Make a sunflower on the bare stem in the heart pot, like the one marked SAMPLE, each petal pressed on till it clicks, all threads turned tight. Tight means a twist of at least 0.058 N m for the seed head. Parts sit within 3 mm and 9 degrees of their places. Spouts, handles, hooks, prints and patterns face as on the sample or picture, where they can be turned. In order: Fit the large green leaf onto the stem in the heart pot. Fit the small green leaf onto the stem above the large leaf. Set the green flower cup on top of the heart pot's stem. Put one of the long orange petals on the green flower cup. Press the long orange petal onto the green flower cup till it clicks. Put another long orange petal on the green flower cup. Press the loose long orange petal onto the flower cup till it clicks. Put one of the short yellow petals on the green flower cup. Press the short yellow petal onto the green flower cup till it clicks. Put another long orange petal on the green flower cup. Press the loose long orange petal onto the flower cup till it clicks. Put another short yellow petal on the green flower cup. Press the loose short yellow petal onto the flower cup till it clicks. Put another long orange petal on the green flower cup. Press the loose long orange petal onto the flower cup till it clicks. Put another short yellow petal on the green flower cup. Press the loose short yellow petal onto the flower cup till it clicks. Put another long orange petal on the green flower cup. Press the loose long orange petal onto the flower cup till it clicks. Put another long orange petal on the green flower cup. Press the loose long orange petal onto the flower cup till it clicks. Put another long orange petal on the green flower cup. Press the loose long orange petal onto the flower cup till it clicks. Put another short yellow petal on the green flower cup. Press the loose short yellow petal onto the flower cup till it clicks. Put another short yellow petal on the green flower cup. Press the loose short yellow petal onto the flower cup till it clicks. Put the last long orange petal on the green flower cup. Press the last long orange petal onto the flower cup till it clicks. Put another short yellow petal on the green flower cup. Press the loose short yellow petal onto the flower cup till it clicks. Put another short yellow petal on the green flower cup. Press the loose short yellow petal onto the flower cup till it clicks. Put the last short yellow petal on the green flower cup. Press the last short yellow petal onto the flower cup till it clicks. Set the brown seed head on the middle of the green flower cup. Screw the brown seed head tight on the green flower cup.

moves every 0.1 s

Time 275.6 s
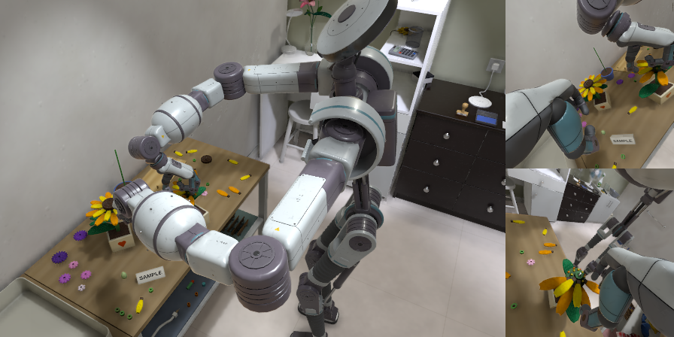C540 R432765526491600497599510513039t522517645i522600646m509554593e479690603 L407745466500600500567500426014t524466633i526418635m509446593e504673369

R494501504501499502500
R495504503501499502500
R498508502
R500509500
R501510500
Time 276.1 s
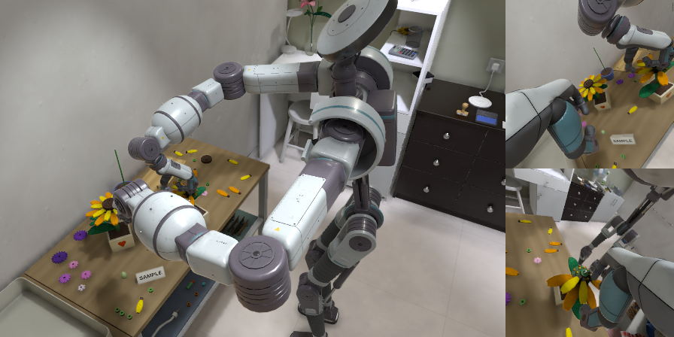C540 R430767527488599498598512515039t522517645i522600646m509554593e479691603 L407745466500600500567500426014t524466633i526418635m509446593e504673369

R502508500
R502509500
R501510500
hold
Ri499504502
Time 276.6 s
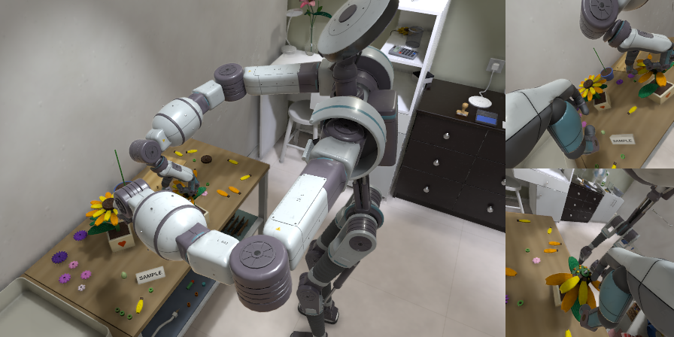C540 R431769527489599498598511515037t522517645i523596645m509554593e479692602 L407745466500600500567500426014t524466633i526418635m509446593e504673369

Ri499505502
Ri499506503
Ri499507503
R499503500i499508503
R499498500
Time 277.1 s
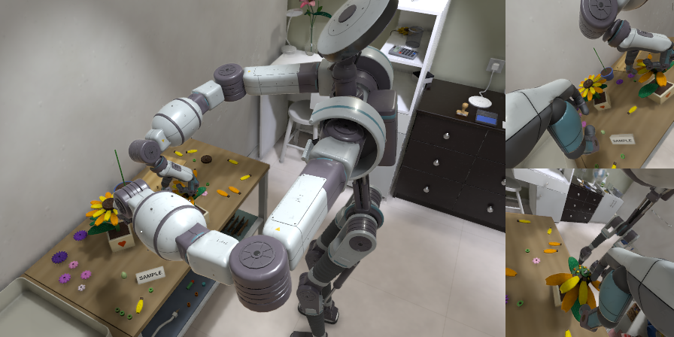C540 R431768527489599499598511515038t522517645i523597646m509554593e479692602 L407746466500600500567500426014t524466633i526418635m509446593e504673369

R499488501i498509502
R500479501
R500478500i500499499
R500485500i501495499
R500494500
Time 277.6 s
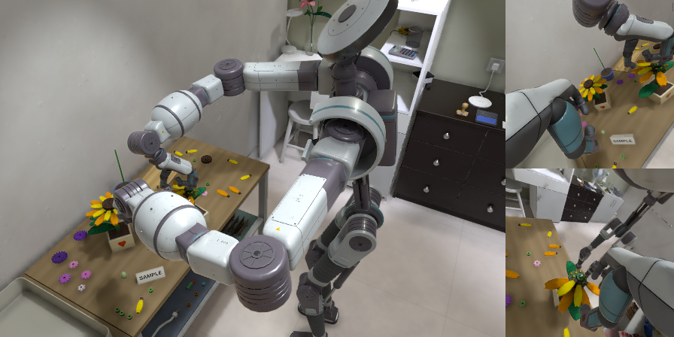C540 R431760527488599498598512515040t522517645i522601647m509554593e479687604 L407745466500600500567500426014t524466633i526418635m509446593e504673369

hold
hold
hold
hold
hold
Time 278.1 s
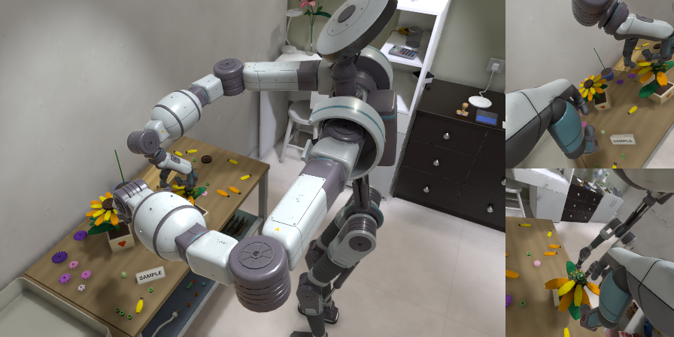C540 R431760527488599498598512515039t522517645i522600647m509554593e479687604 L407745466500600500567500426014t524466633i526418635m509446593e504673369

R501496501500502500500t500502497i500498497
R503492504500503499500t502505491i502495491
R509493514500505499500t502508489i503492489
R517498524500508499500t501510492i502491492
R524507534500510498500t500510497i501490497
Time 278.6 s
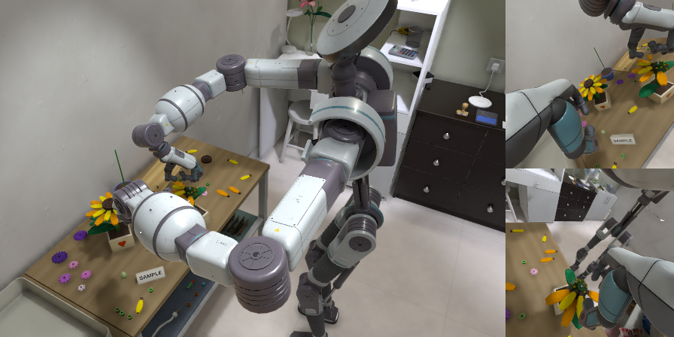C540 R436758534489599500599511505024t524527634i525589635m509554593e481686612 L407746466500600500567500426014t524466633i526418635m509446593e504673369

R528514540500512498500t500508499i501494499
R530520542500513497500i501495500
R530522542499514497500t500501500i500499500
R529525541499514497500t501498499i501493499m500500499
R529526541500514497500t500497500i500499500m500501500
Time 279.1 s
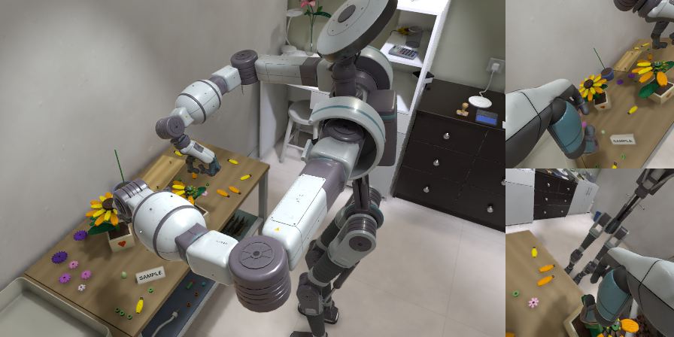C540 R452769556492600501598508481015t524532633i526581635m509554592e494693638 L407745466500600500567500426014t524466633i526418635m509446593e504673369

R529527540500514497500t500501500
R529528540499514497500t500505499i500497499m499500500
R528528540499513497500t501511496i502490496m500500496
R528528539499513498500t500501500i500501500m500500501
R527529538499514498500e539509534
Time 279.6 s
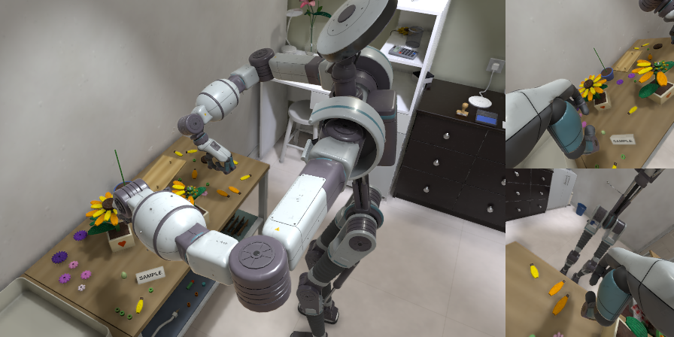C540 R467784577497600501590504457008t525537632i527578634m509554591e513701659 L407745466500600500567500426014t524466633i526418635m509446593e504673369

R527530539499514498500m500500503
R527530539499514498500
R528531538499513498500
R527531537498513498500
R525531535498513498500
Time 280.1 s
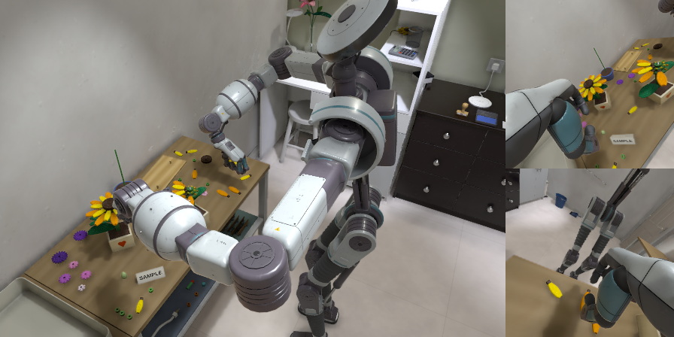C540 R482801597501600499576499435014t524534633i526582635m509555593e536706674 L407745466500600500567500426014t524466633i526418635m509446593e504673369

R522529530499512498500
R517524524499509499500
R510517515499506500500
R505512508500504500500
R502506503
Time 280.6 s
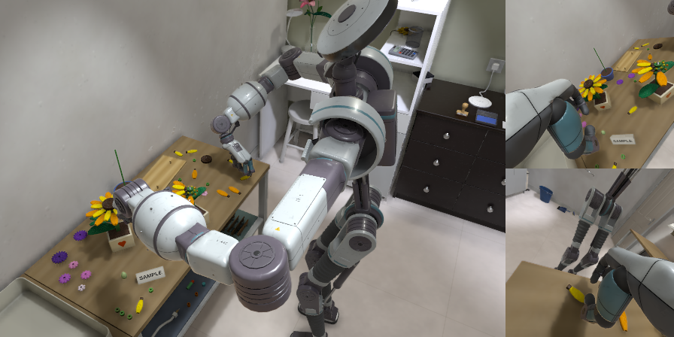C540 R488811607502600498567497426014t524534633i526582635m509555593e548709679 L407745466500600500567500426014t524466633i526418635m509446593e504673369

R501502501
hold
hold
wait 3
R500503501500502500500
R500508501500505500500
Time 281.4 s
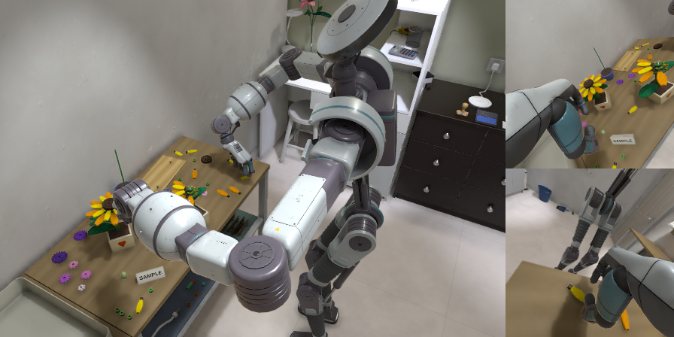C540 R488812607502600498566498425014t524534633i526582635m509555593e549710680 L407745466500600500567500426014t524466633i526418635m509446593e504673369

R500514502500508500500
R500518503500510500500e506504501
R501518503500509500500
R500515502500505500500
R500512501
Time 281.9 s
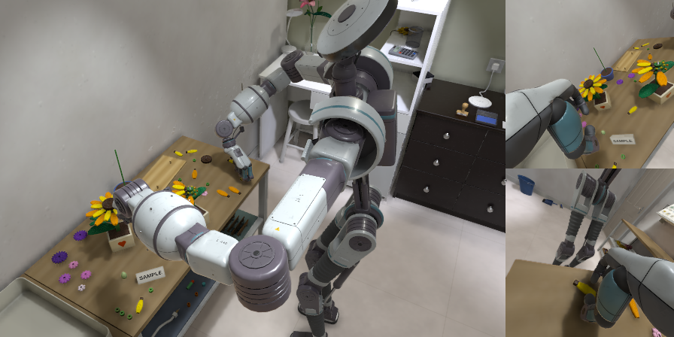C540 R488820608502600498555497417014t524534633i526582635m509555593e551712679 L407745466500600500567500426014t524466633i526418635m509446593e504673369

R500510500500501501500
hold
R500502500
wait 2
Rt500502500i500499500
Rt500505500i500496500
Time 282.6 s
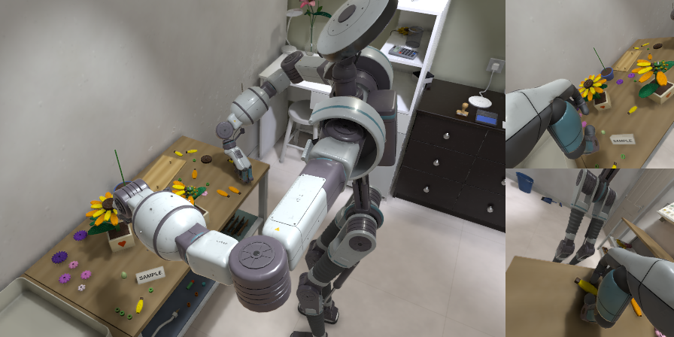C540 R488822608501600498555498416013t524535633i526582635m509555593e551714679 L407746466500600500567500426014t524466633i526418635m509446593e504673369

hold
Ri500496501
Ri500496501
Ri501496501
Rt500498500i500499500m500500499
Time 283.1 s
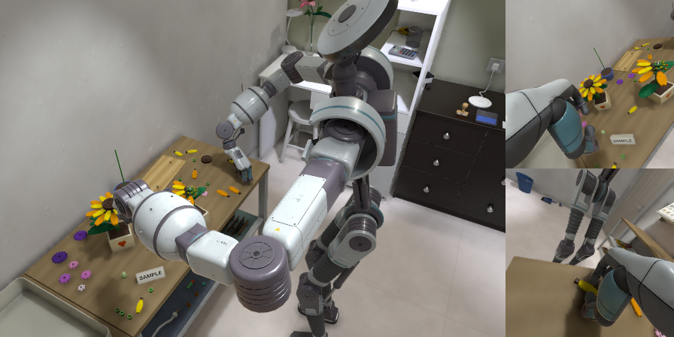C540 R488822608501600498555498416007t524538633i527577635m509555593e551714679 L407745466500600500567500426014t524466633i526418635m509446593e504673369

Rm500500497
Rt500501499i500499499m500500496
Ri500498500
Rt500501500m500500498
hold
Rm500500499
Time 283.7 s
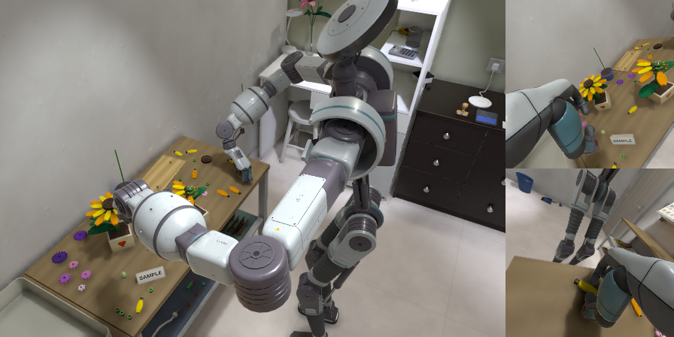C540 R488822608501600498555498416007t524538633i526576635m509555588e551714679 L407745466500600500567500426014t524466633i526418635m509446593e504673369

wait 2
R500498500
R500495500
R500491500t500502500
R500487500
R500482500
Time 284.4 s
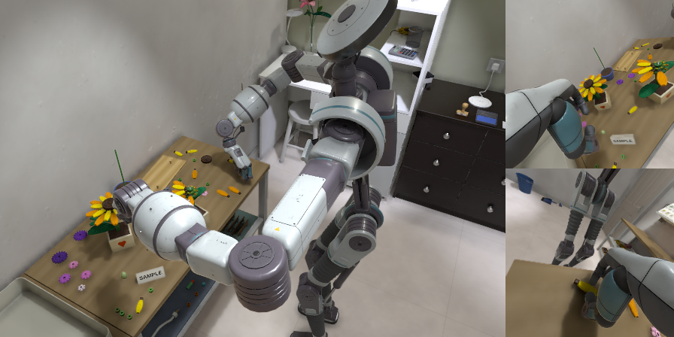C540 R488818608501600498555498416007t524538633i526576635m509555588e552712680 L407745466500600500567500426014t524466633i526418635m509446593e504673369

R500479500i500498500
R500483500
R500489500i500498499
R500495500
hold
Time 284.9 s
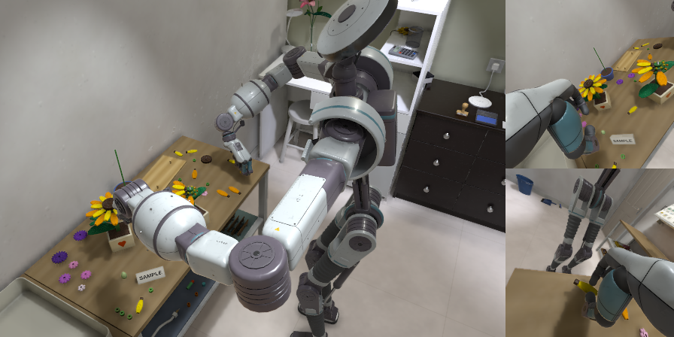C540 R488811608501600498555498416006t524538633i527575635m509555588e553709682 L407745466500600500567500426014t524466633i526418635m509446593e504673369

hold
R499496498500499499500
R497491495500498500500
R491483487500496500500
R487478480499495500500
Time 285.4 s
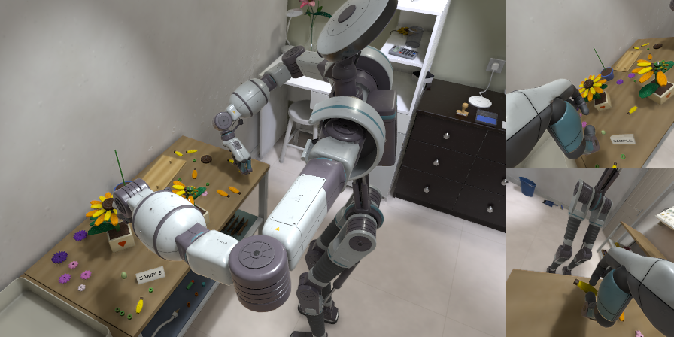C540 R487807606501600498557498418006t524538633i527575635m509555588e551708681 L407745466500600500567500426014t524466633i526418635m509446593e504673369

R482472472499493500500
R478468466500492500500e466491487
R475466463500491501500e461490483
R475468463500491501500e461492481
R475469462499491500500e461493478
